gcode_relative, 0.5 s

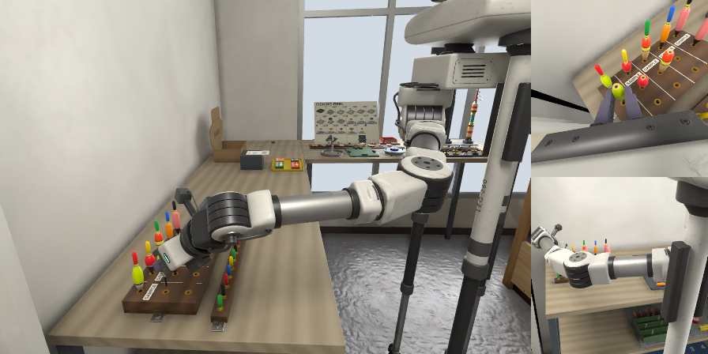R 875 347 103, 66 -39 -64, -52 -85 -2, 19. Base. Camera 657 866 457, 2 -95 -32, -100 -2 -2

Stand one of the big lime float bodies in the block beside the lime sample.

G91 G1 X0.8 Y1.7 Z-2.7 A-0.7 B-0.5 C0.7 S14.1
